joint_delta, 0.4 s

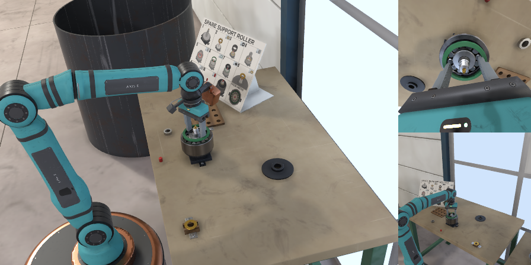R joints -4 -14 113 0 81 -30, 506 35 111, 0 0 -100, -56 83 0, 61. Base. Camera 344 -1288 1063, 11 80 -59, 98 -20 -10

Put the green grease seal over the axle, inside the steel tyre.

R501500505501494499507 B500500500
